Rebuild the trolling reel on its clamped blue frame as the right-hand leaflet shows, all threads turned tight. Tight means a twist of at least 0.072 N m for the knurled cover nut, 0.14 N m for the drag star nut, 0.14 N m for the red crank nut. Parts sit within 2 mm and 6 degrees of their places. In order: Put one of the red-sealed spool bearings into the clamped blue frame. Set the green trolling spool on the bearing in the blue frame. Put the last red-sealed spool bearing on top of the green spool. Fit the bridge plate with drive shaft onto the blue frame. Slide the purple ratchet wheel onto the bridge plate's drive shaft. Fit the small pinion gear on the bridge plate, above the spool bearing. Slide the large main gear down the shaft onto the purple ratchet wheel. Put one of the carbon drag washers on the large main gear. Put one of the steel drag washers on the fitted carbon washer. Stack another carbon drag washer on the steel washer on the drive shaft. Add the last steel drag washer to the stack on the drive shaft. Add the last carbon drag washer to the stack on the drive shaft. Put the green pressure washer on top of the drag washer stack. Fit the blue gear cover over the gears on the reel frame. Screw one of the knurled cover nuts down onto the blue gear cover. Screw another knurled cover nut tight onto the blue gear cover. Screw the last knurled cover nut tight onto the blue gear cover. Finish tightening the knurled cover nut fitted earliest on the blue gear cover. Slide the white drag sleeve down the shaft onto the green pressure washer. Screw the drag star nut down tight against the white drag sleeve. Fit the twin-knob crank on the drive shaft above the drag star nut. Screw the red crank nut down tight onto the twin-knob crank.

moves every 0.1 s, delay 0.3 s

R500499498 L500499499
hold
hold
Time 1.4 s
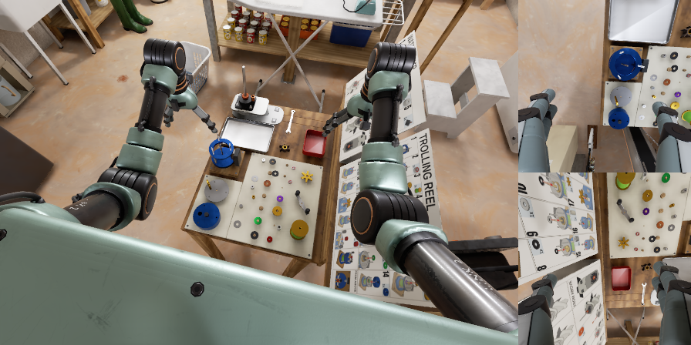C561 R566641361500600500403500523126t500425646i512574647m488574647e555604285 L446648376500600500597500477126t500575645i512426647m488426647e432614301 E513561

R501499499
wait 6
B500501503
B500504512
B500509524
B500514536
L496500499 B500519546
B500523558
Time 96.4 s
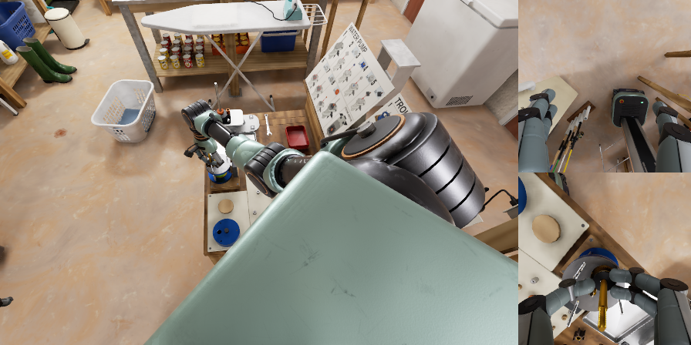C557 R454686384500600499421501562017t500480629i512514631m488514631e507613326 L350649250500600500564500576126t500575645i512426647m488426647e410615205 E450557

R501496499t500501500i500499500m500499500
R501486499t500498500i500502500m500502500
R501475499t500497500i500503500m500503500
R501466499t500495500i500505500m500505500
R503463498t500492501i500511500m500511500
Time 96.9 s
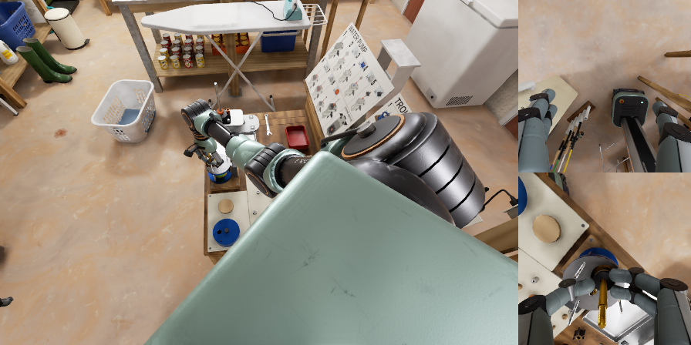C557 R454684384500600499421501562017t500479630i512514631m488514631e508614326 L350649250500600500564500576126t500575645i512426647m488426647e410615204 E450557

R507470492t500495500
R513481483t500498500
R524494470
R533501459
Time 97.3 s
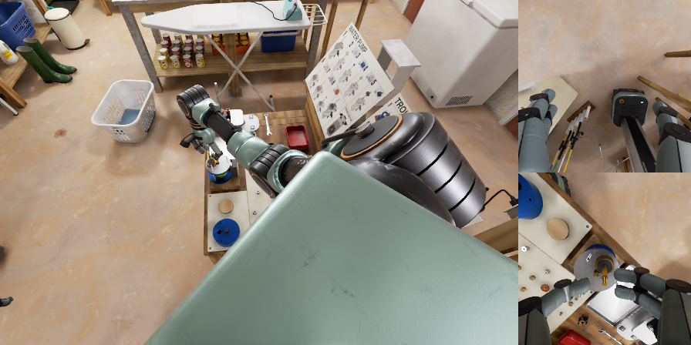C557 R455670383500600499421500562034t500472630i512523631m488523631e511615326 L350649250500600500564500576126t500575645i512426647m488426647e410615205 E450557

R537509454500500500500
R539515451
R537519453
R536522454
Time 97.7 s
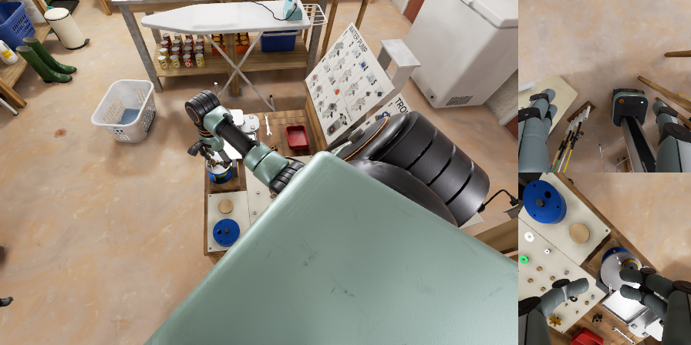C557 R467670367500600500421500562036t500472630i512526631m488526631e527624315 L350649250500600500564500576126t500575645i512426647m488426647e410615204 E450557

R535526455
R534529457500500500500
R533533458
R531536460
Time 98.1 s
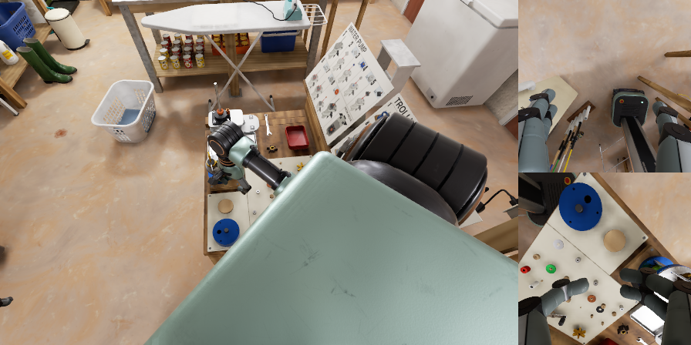C557 R482680349500600500421500562036t500472630i512526631m488526631e545629300 L350649251500600500564500576126t500575645i512426647m488426647e410615205 E450557

R527541466
R523544472
R514538483
R507528491
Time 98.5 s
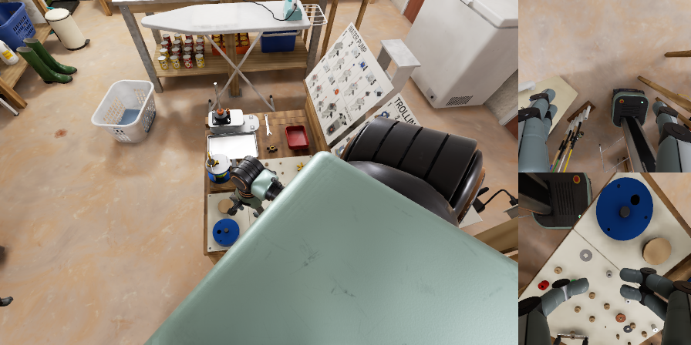C557 R494695333500600500421500562036t500472630i512526631m488526631e557629284 L350649251500600500564500576126t500575645i512426647m488426647e410615205 E450557

R502514498
R501505499
hold
hold
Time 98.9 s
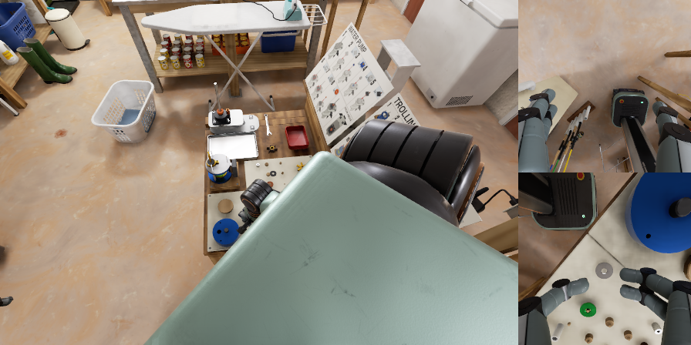C557 R498708328500600500421500561036t500472630i512526631m488526631e558628279 L349649251500600500564500576126t500575645i512426647m488426647e410615205 E450557

R501504499
R500510499
R500512499501500500500
R500510500
R501507500
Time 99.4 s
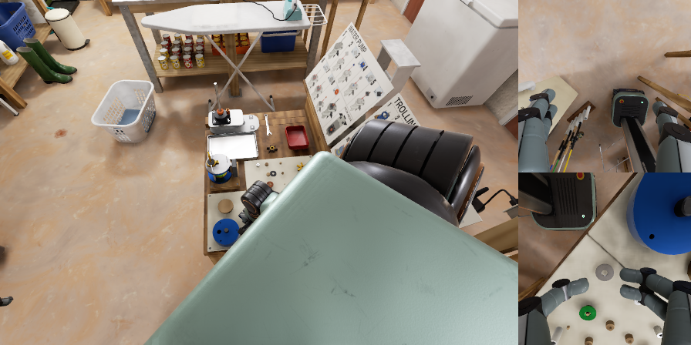C557 R498709328500600500421500562036t500472630i512526631m488526631e557629279 L350649251500600500564500576126t500575645i512426647m488426647e410615205 E450557

R501504500
hold
hold
hold
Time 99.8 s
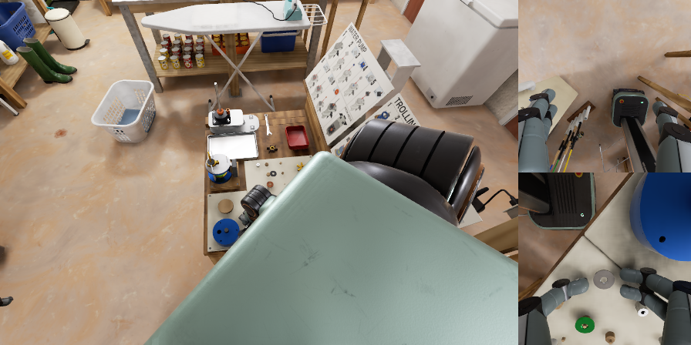C557 R498713328500600500421500562036t500472630i512526631m488526631e556629279 L350649251500600500564500576126t500575645i512426647m488426647e410615205 E450557

Rt500510500i500492500m500491500
Rt500514500i500488500m500488500
Ri500488500m500488500
Rt500507500i500495500m500495500
Rt500496498i500499498m500499498
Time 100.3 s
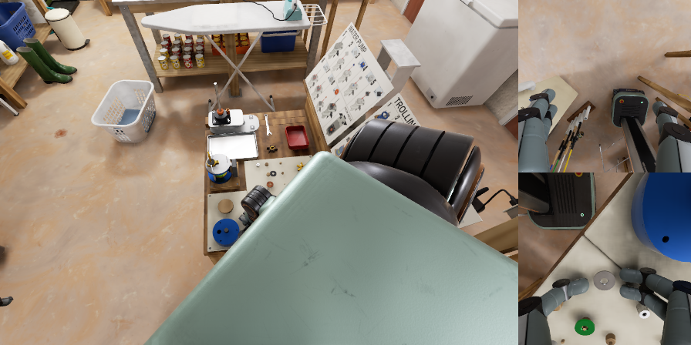C557 R498713328500600500421500562028t500477630i512522631m488522631e556629279 L350649251500600500564500576126t500575645i512426647m488426647e410615205 E450557

R501501499t500498496i500497497m500497497
Rt500499497
Rt500503498i500496499m500496499
R501495500
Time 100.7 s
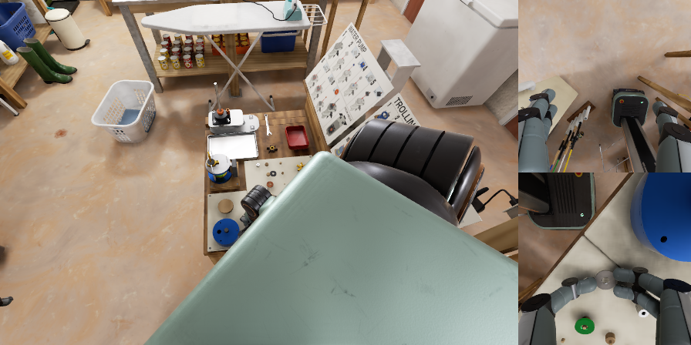C557 R498713328500600500421500562020t500480630i512517630m488517630e556629279 L350649251500600500564500576126t500575645i512426647m488426647e410615205 E450557

R501488500t500503499
R498478503
R494468508
R488460517
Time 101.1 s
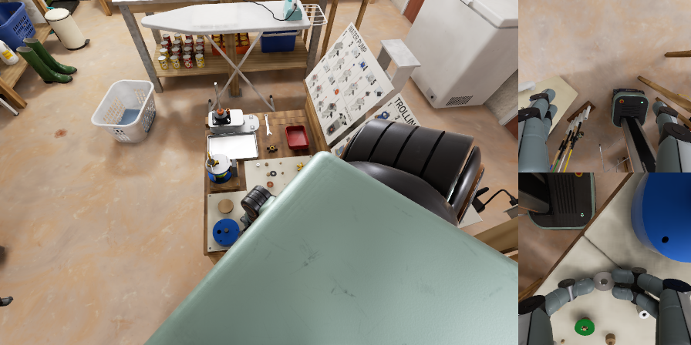C557 R498711328500600500421500562020t500479629i512516630m488516631e557629279 L350649251500600500564500576126t500575645i512426647m488426647e410615205 E450557

R481457525
R475457533
R471461537
R469464540
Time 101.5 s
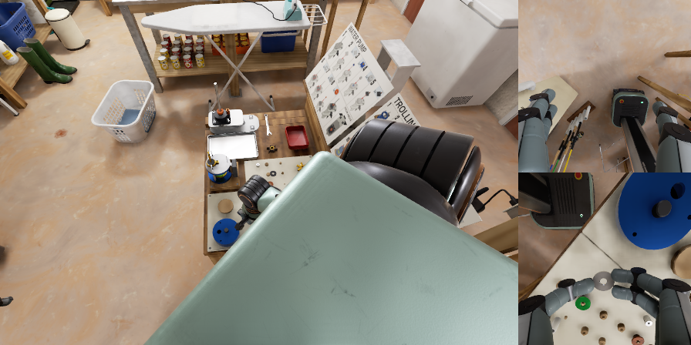C557 R494699333500600501421499562020t500479629i512516630m488516631e555629285 L349649251500600500564500576126t500575645i512426647m488426647e410615205 E450557

R469467541
R469470542
R468473542
R467475542
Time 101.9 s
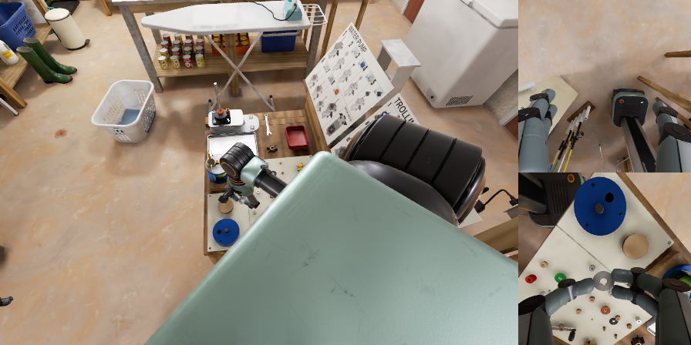C557 R482683348500600500421500562020t500479629i512516630m488516631e543629301 L350649251500600500564500576126t500575645i512426647m488426647e410615205 E450557

R465477545
R466482543
R468486542
R475494533
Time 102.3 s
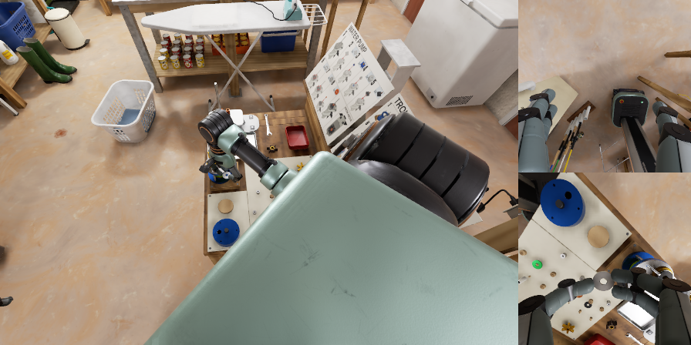C557 R468672366500600500421500562020t500479629i512516630m488516631e525624316 L350649251500600500564500576126t500575645i512426647m488426647e410615205 E450557

R483501522
R492505511
hold
hold
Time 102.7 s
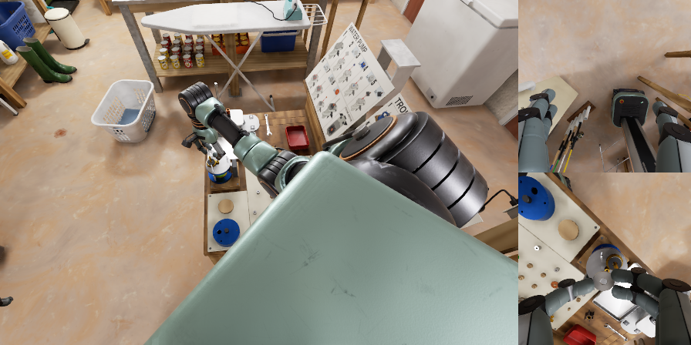C557 R456668382500600500421501562020t500479629i512516630m488516631e511615326 L350649250500600500564500576126t500575645i512426647m488426647e411615204 E450557

hold
hold
R500501499
R499503498500500501500
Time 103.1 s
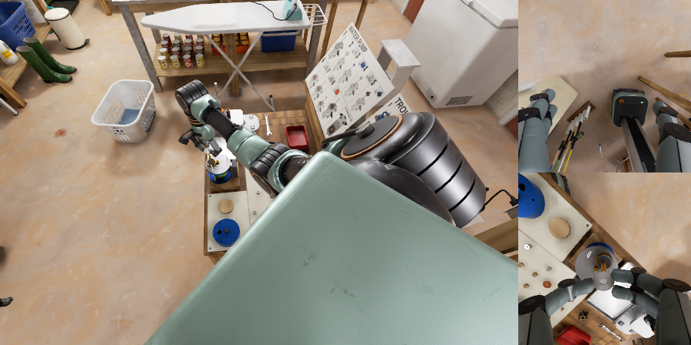C557 R455669384500600500421500562020t500479629i512516630m488516631e510614326 L350649250500600500564500576126t500575645i512426647m488426647e410615205 E450557

R500507498
R501510498
R502512499
R501514499
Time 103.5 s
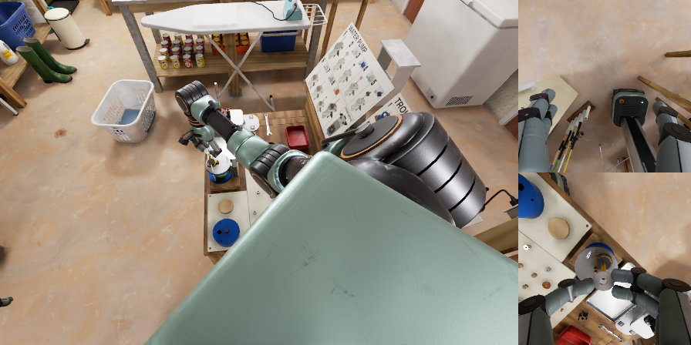C557 R454671384499600500421499562020t500479629i512516630m488516631e510615326 L350649250500600500564500576126t500575645i512426647m488426647e410615205 E450557

R501518499
R500520499
R501521499
R501518499
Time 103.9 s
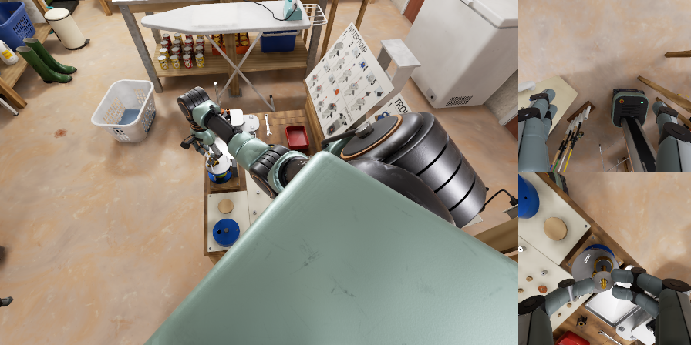C557 R454678384499600500421499562020t500479629i512516630m488516631e509615325 L350649250500600500564500576126t500575645i512426647m488426647e410615205 E450557

R501511499
hold
hold
hold
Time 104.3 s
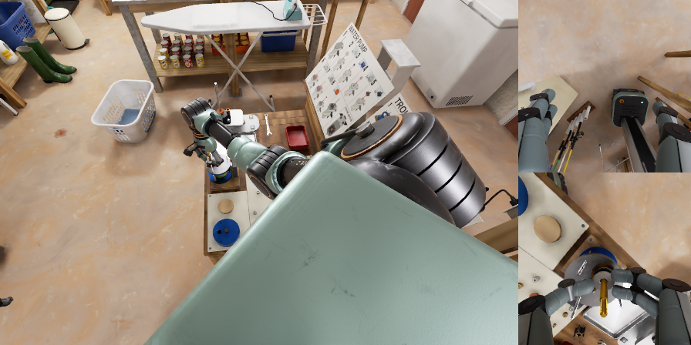C557 R454685384499600500421500562020t500479629i512515630m488516631e508614325 L350649250500600500564500576126t500575645i512426647m488426647e410615205 E450557

Rt500502499i500498499
R501496500t500501500i500499500m500499500
R501485500t500499500i500501500m500501500
R501473499t500498500i500503500m500503500
R502465499500502500500t500496500i500504500m500504500
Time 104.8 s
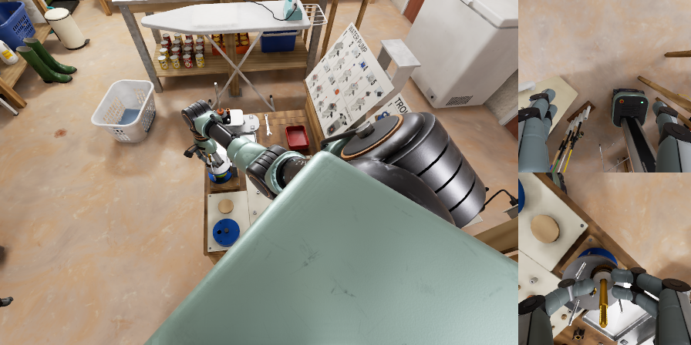C557 R454685384499600500421499562020t500479629i512515630m488516631e508614325 L350649250500600500564500576126t500575645i512426647m488426647e410615205 E450557

R504464499500505500500t500493500i500510500m500509500
R511472500500506500500t500496500m500508500
R521484500499506500500
R536500502499508499500
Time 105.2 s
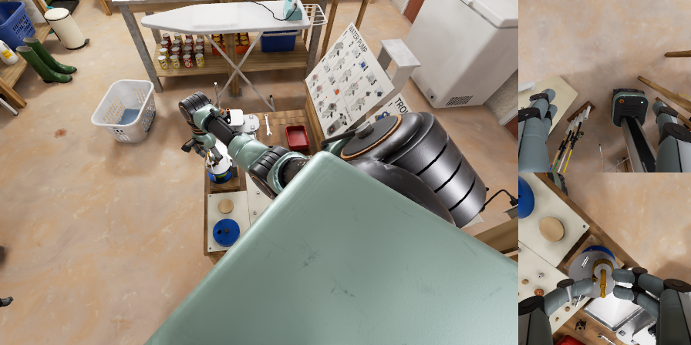C557 R454674384499600501422499563025t500476629i512518630m488519631e511615325 L350649250500600500564500576126t500575645i512426647m488426647e410615205 E450557

R550512504499512499500
R557521504500514500500
R557525504500515500500
R557530504500513500500
